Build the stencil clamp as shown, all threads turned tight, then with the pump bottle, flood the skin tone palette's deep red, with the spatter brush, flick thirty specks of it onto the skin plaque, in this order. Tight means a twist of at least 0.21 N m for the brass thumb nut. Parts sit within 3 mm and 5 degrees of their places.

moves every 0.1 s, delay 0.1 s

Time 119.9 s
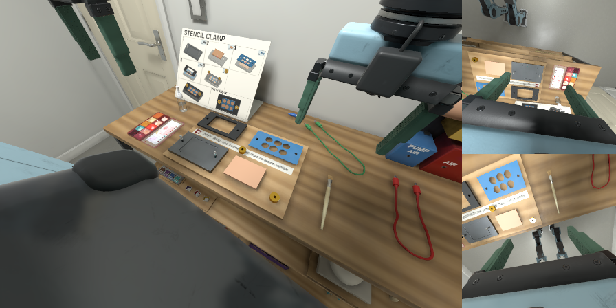C550 R541544298500600500582500443110e591503241 L446528327501600501418500557110e382490286 E535550

hold
B500501500
B500503500
B499507501
B499511501
B499514501
B499517502
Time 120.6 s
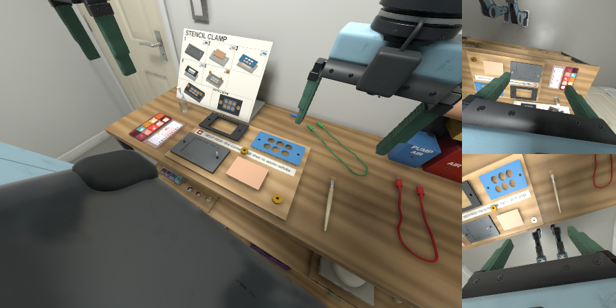C550 R541544298500600500582501443110e591503241 L446528327501600501418500557110e382490286 E535550

B498520503
B498523503
B497526502
B497529502
B497531503
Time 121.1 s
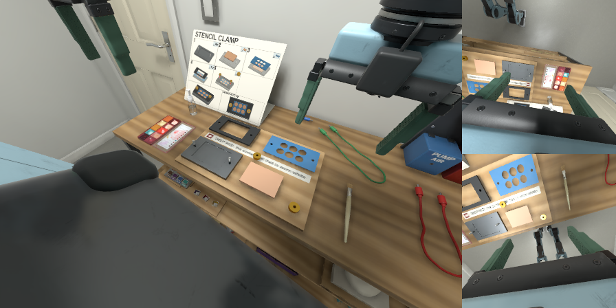C550 R541544298500600500582501443110e591503241 L446528327501600501418500557110e382490286 E535550

B497532504
B497534504
B497536504
B497537504
B497538504
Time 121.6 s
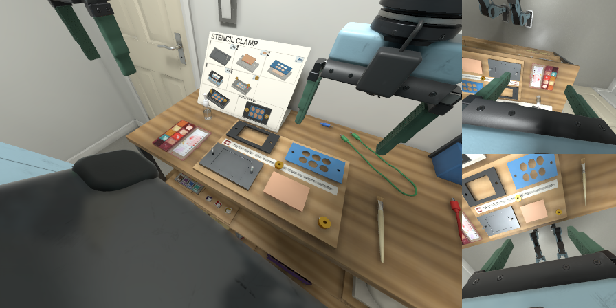C550 R541544298500600500582501443110e591503241 L446528327501600501418500557110e382490286 E535550

B497539504
B496539504
B496538504
B496538504
B497537504
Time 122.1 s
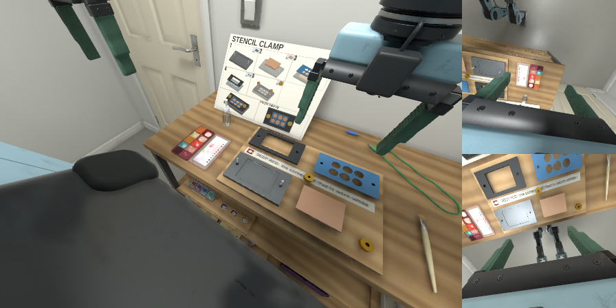C550 R541544298500600500582500443110e592503240 L446528327501600501418500557110e382490286 E535550

B497536503
B497535503
B497534504
B497532504
B497530503
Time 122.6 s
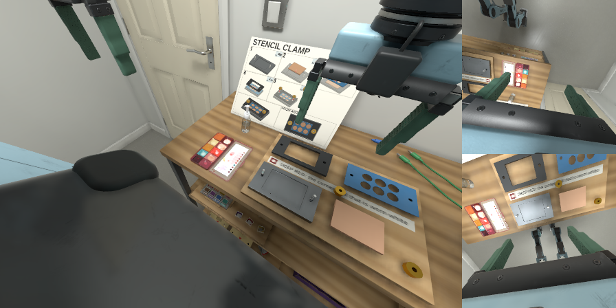C550 R541544298500600500582500443110e591503241 L446528327501600501418500557110e382490286 E535550

B498527502
B498524502
B498521502
B498518502
B499515502
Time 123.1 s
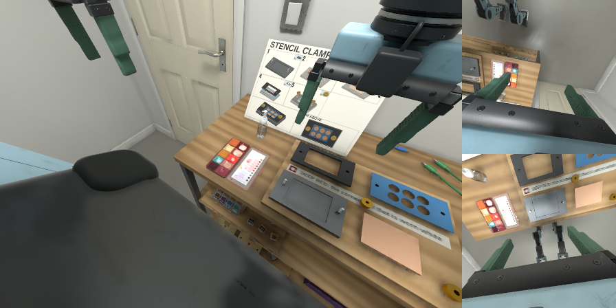C550 R541544298500600500582500443110e591503240 L446528327501600500418500557110e382490286 E535550

B499512502
B499509501
B499506500
hold
hold
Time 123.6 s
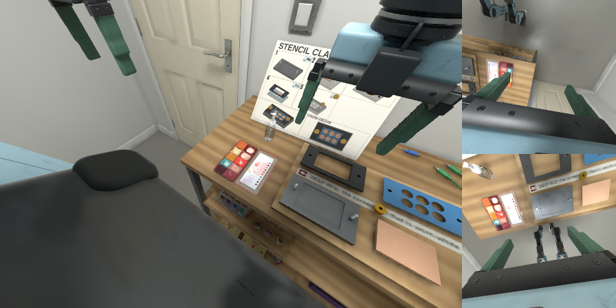C550 R541544298500600500582500443110e592503240 L446528327501600500418500557110e383490286 E535550

hold
hold
hold
hold
E491499
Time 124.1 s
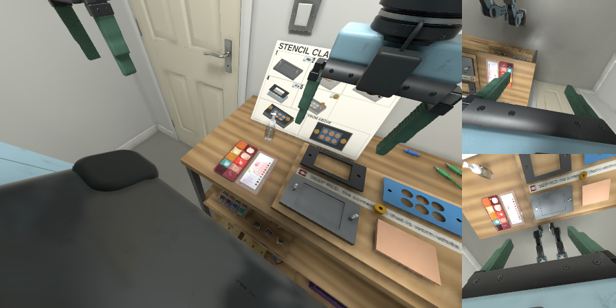C550 R541544298500600500582500443110e591503241 L446528327501600501418500557110e382490286 E535550

E468498
E436496
E403494
E377492
E363491
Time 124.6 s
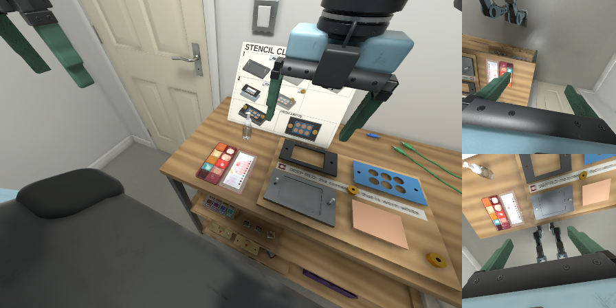C549 R525544305500600500592500462110e587503260 L427528312501600501408500538110e374490259 E523549

E362491
E375492
E400493
E435496
hold
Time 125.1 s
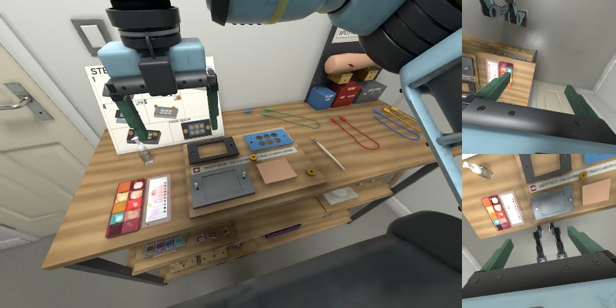C547 R473545305500600500595500530110e549504310 L392529246500600501405500470110e386491171 E483546

hold
hold
hold
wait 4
L498500500501500500500
L496500500502500499500
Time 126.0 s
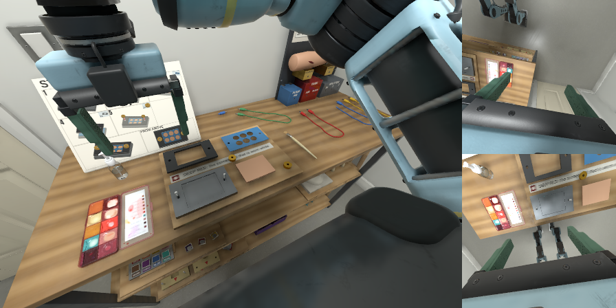C546 R464545301500600500591500541110e540504315 L391529234500600501409500459110e394491158 E476546

L493501501504500498500
L490501501505500498500
L487502502506500497500
L485503503507501497500
L483504503508501497500
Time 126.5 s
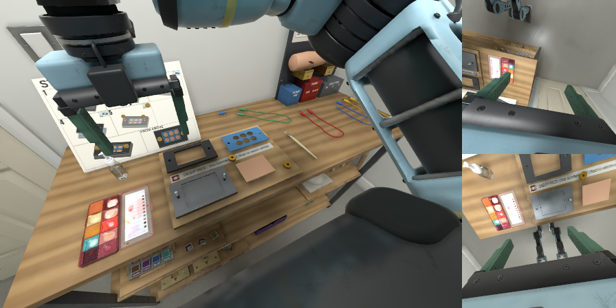C546 R464545301499600500591501541110e540504315 L387530234504600509409507459110e390496156 E476546

L481505504509501496500
L480507506510501496500
L479509508510502496500
L478510510511502496500e483533500
L477512513511502495500e481538503
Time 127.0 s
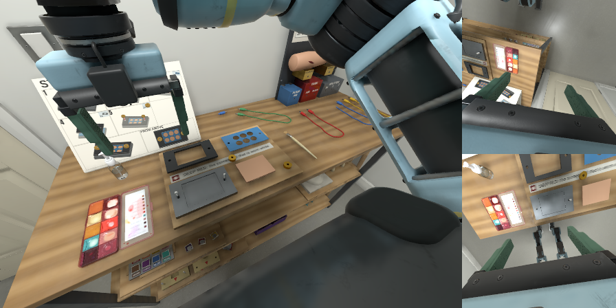C546 R464545301499600500591501541110e540504315 L377533237512596526409521464110e383510154 E476546

L478515516511503495500e481538508
L480518520511504496500e482538512
L482519525511505496500e483537516
L484519530511506496500e483537522
L487520534510507497500e484536527
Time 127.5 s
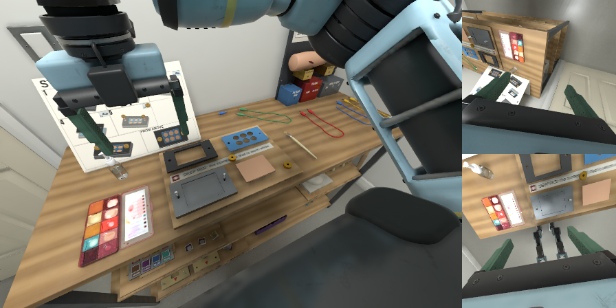C546 R464545301499600500591501541110e540504315 L365541247522587544409535477110e373530159 E476546

L492520539510507498500e485535532
L497519545509508499500e487530536
L502517550509509500500e490526541
L508513553508510501500e492523547
L513514554507511502500e495519548
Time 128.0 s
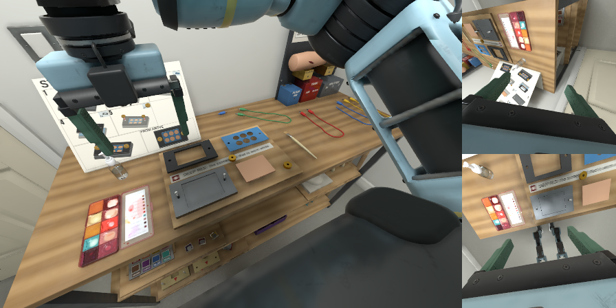C546 R464545301500600500591500541110e540504315 L361551270533576555409541498110e366549178 E476546

L519513555505513503500e498512551
L524512553504515505500e501507552
L528511551502516507500e505504552
L531512547500518509500e508499553
L533514541498520510500e510492551
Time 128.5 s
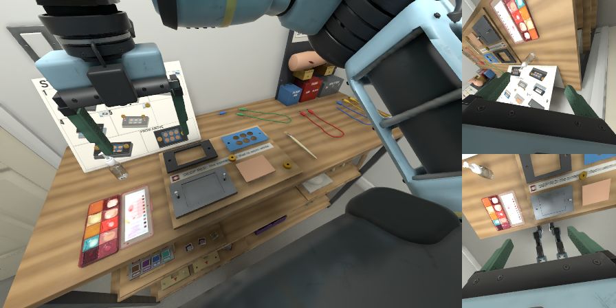C546 R464545301500600500591500541110e540504315 L371557296542574552409535522110e365555206 E476546

L534514535496522512500e513488548
L533511530495522513500e516485546
L531508526495521513500e519485545
L529505523495520514500e520482539
L527502520495518515500e521480536
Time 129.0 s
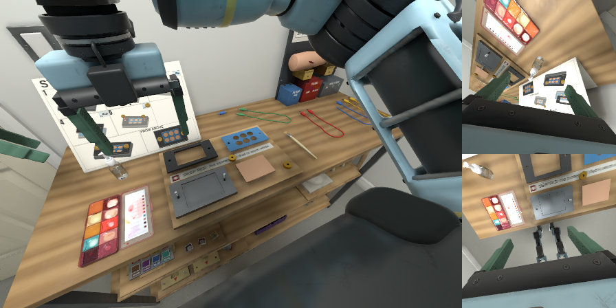C546 R464545301500600500591500541110e540504315 L390564318540587528421518558110e373549233 E476546

L523499516495517514500e522480533
L520497514495516514500e522479527
L517495512496514513500e521480524
L514494509496512512500e520481521
L512493507496511511500
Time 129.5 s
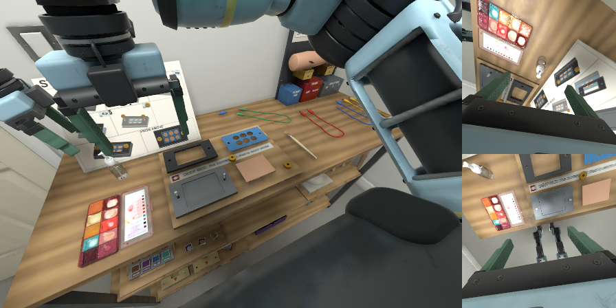C546 R464545301500600500591500541110e540504315 L403563327521597509440505580110e385537250 E476546

L510493506497509510500
L508493505497507509500
L506494504498506507500
L504495503498505506500e510488507
L502497502499503504500
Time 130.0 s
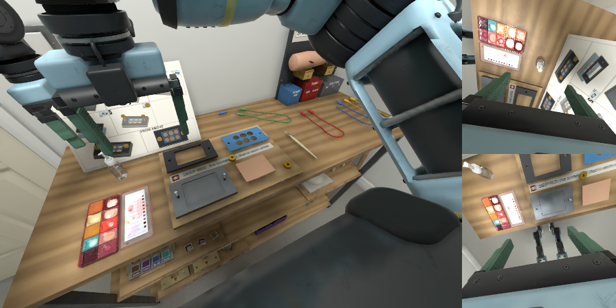C546 R464545301500600500591500541110e540504315 L408560330504600501453501588110e394531257 E476546

L502497501500501502500
hold
hold
hold
R505504503500506500497
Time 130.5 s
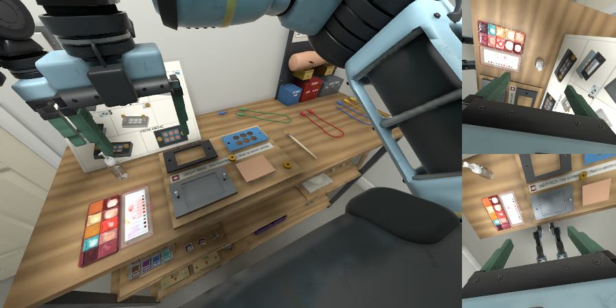C546 R464545301500600500591500541110e540504315 L409559330500600500456500590110e396528258 E476546

R511508507500513500494
R521516513500521500500
R530523518500529500500
R537528522500532500500e540508511
R541530524499533499495e544508509
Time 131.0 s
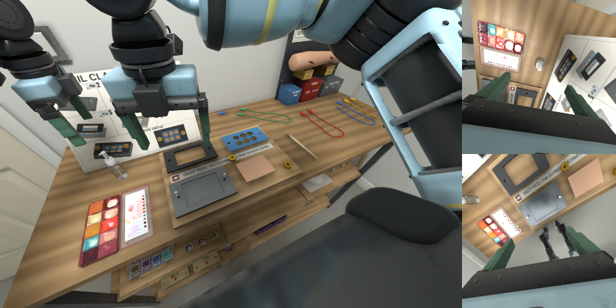C546 R475553307500600500600500505104e549506319 L408559330500600500455500590110e396528258 E476546

R542531524499533499500e544510507
R541532524500533500497e543511504
R541531524500533500500e542513502
R542530524500533499500
R541530524500533499500
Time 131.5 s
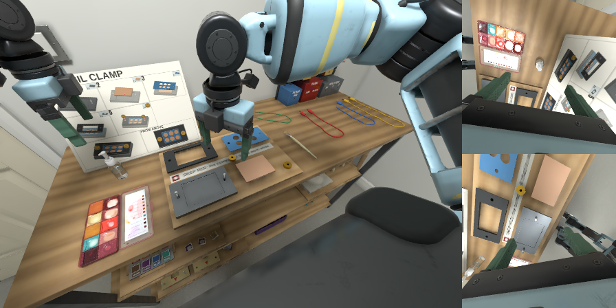C546 R498570321500600499584500445096e573512322 L408559330500600500455500590110e396528258 E476546

R538529523500533499500
R532525519500529499500
R526520515500523499497
R518513510501514499497
R510507505501506500500
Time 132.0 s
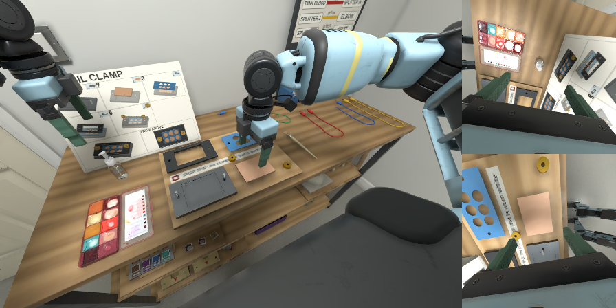C546 R515584331501600498545498411093e590521321 L408559330500600500456500590110e396528258 E476546

R504503502e503498498
hold
hold
hold
hold
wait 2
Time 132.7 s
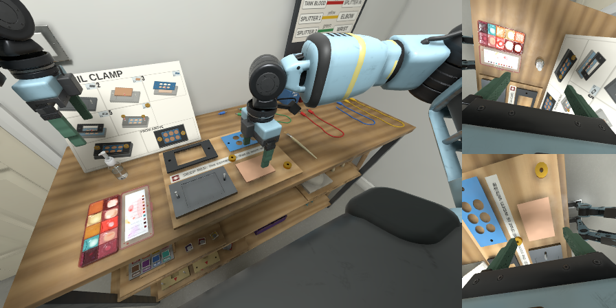C546 R517585332500600499543499410093e593521320 L408559330500600500455500590110e396528258 E476546

R501506501
R503512502
R504519502
R504523503
R505525503
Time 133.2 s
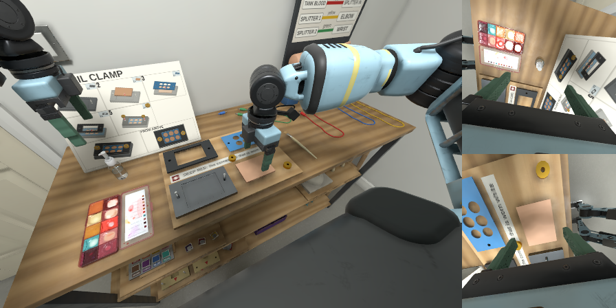C546 R518591333500600499543499410093e593523320 L408559330500600500456500590110e396528258 E476546

R504524502
R502520501
R501516500
R500511500
R500507500
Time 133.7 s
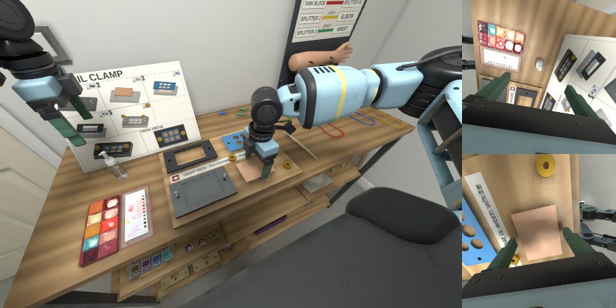C546 R519602333500600499543499410093e594529321 L408559330500600500455500590110e396528258 E476546

hold
R500501500
R500500500501500500474
hold
R500500500
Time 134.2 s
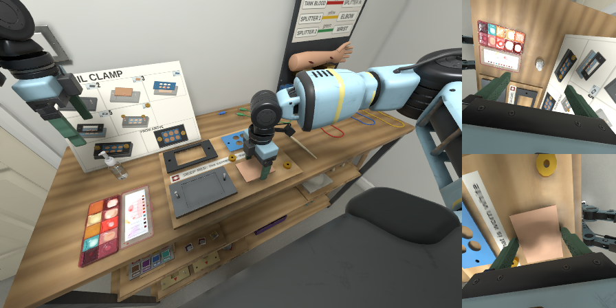C546 R519603334500600500543500410080e593530322 L408559330500600500455500590110e396528258 E476546

hold
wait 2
R500493500e499494499
R498484499e500490498
R492473497e497485498
R484468492
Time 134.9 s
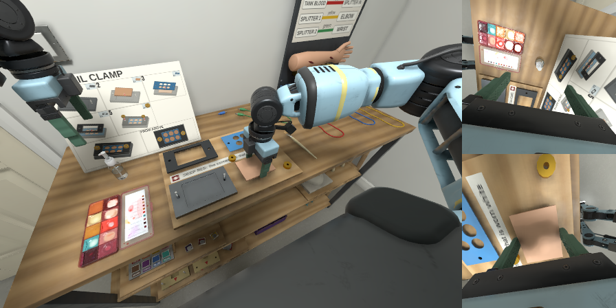C546 R519600333500600500543500410079e593527321 L408559330500600500455500590110e396528258 E476546

R470475486
R458487481
R451495478
R448499477e450492507
R449501477e448494504
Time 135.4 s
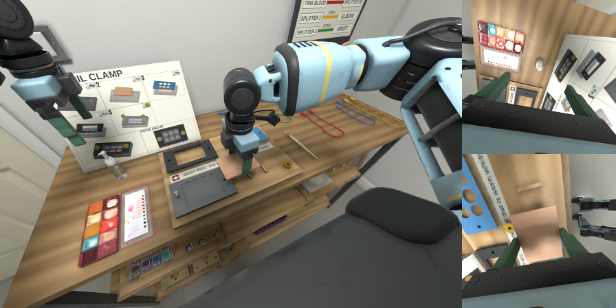C546 R502589325501600500543500410079e578520324 L409559330500600500455500590110e396528258 E476546

R451502477e451497501 L500500500
R460510481e459503500
R471516487e468505499
R486517494e483507500
R496514498
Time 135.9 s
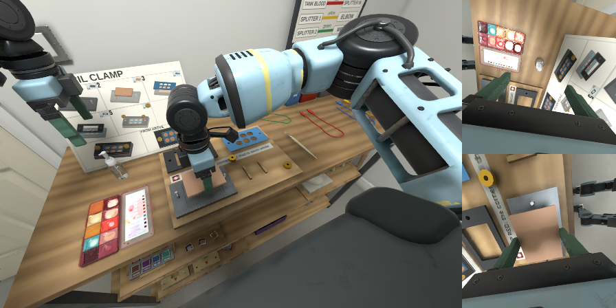C546 R478594315501600500543499410079e553520325 L408559330500600500455500590110e396528258 E476546

R500507500
hold
hold
hold
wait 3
R501504499
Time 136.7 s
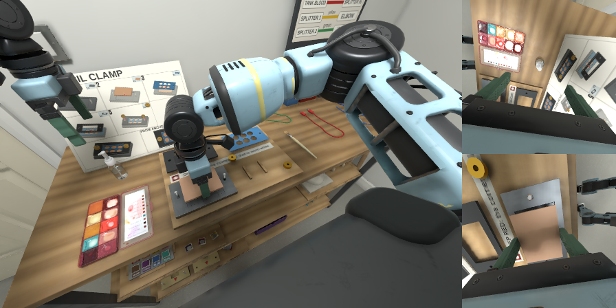C546 R477597314500600500543500410079e551522325 L408559330500600500455500590110e396528258 E476546

R502509499
R502510499500501500500
R501509500
R500508500
R500507500
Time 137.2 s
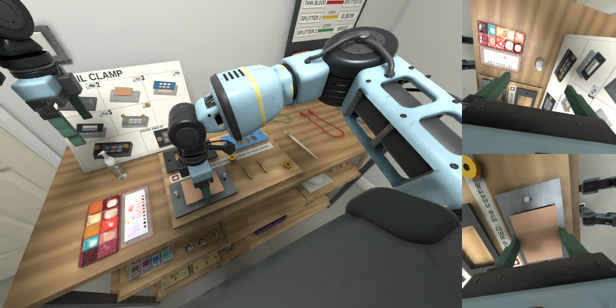C546 R478602314500600500542500409079e551524326 L408559330500600500455500590110e396528258 E476546

R500504500
hold
hold
R500501500500500500511
hold
hold
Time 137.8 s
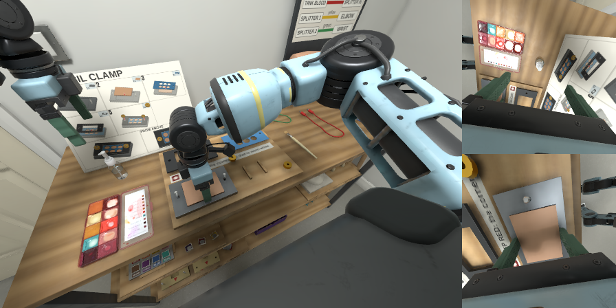C546 R478603314500600500542500409079e551525326 L408559330500600500455500590110e396528258 E476546

hold
R500496500
R500489500
R502480505
R507473513500500500503
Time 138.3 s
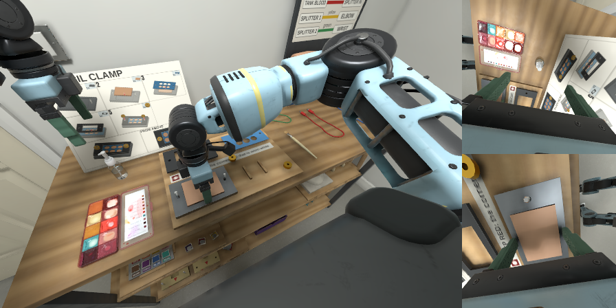C546 R478601313500600500542500409090e551524326 L408559330500600500455500590110e396528258 E476546

R514475525500500500506
R521485538e524494500
R526494547499500500503
R528499552
R529500553500500500504
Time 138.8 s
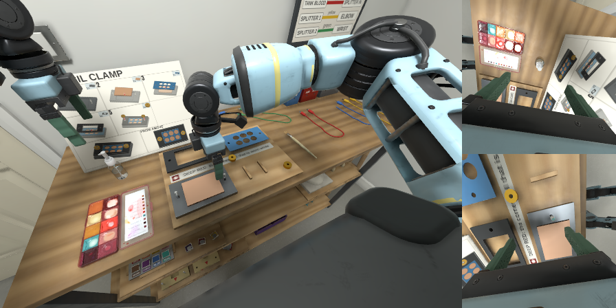C546 R485591327500600500542500409099e562521326 L408559330500600500455500590110e396528258 E476546

R529500553
R528500552500500499503e513506500
R527501550e505505501
R524503546500500500500e503506501
R521506538
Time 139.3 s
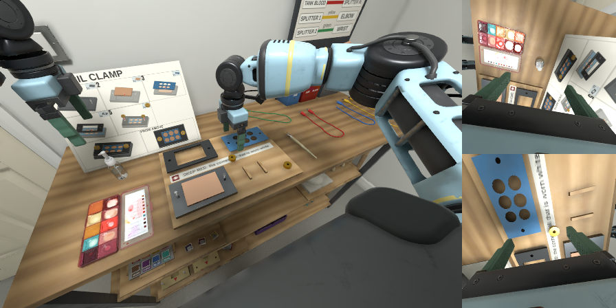C546 R502591359501600499542499409106e571526327 L408559330500600500455500590110e396528258 E476546

R515508526
R508509515
R503507507
hold
hold
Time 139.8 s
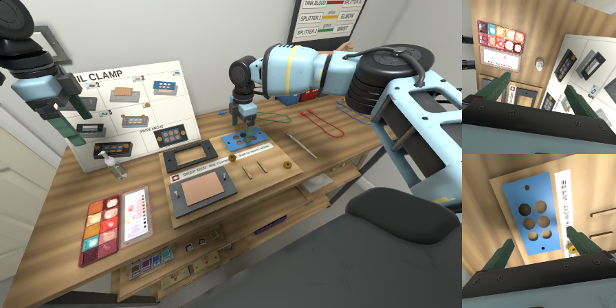C546 R509595371500600499542499409106e571530327 L408559330500600500455500590110e396528258 E476546

hold
R500500500
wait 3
R503504502
R507508504500499500500
R510513505
R510517505501500500500
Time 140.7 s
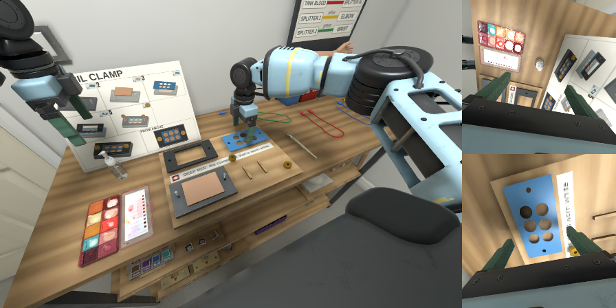C546 R510597372500600499543499410106e572531327 L409559330500600500456500590110e396528258 E476546

R506516503
R502513500
R500509500
R500507500
R500504500
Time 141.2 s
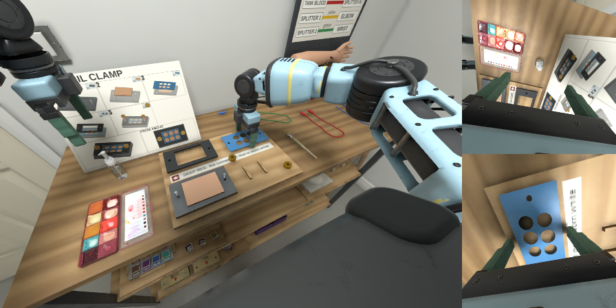C546 R513604374500600500543500410106e573534328 L408559330500600500456500590110e396528258 E476546

hold
hold
R500500500500500500473
hold
hold
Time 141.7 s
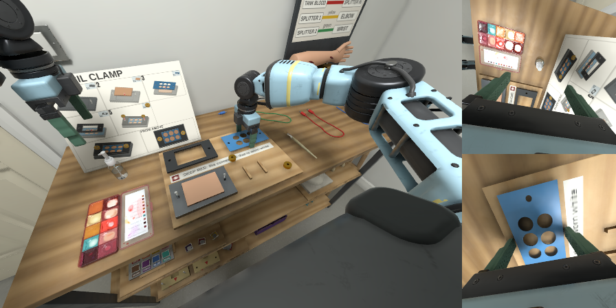C546 R513605374500600500543500410093e573535328 L408559330500600500455500590110e396528258 E476546

hold
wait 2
R500493500
R499484499
R497472495e501483498
R493465489
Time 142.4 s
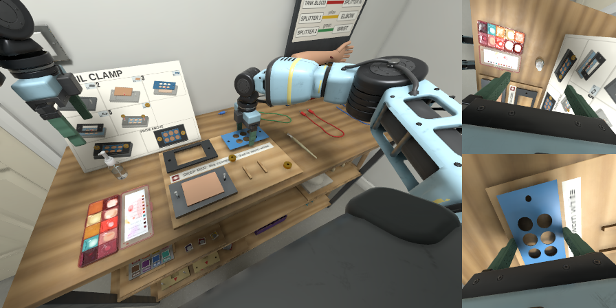C546 R513602373500600500543500410091e574534327 L408559330500600500455500590110e396528258 E476546

R486471477
R479483465
R474492458
R472497454e493489498
R472500452
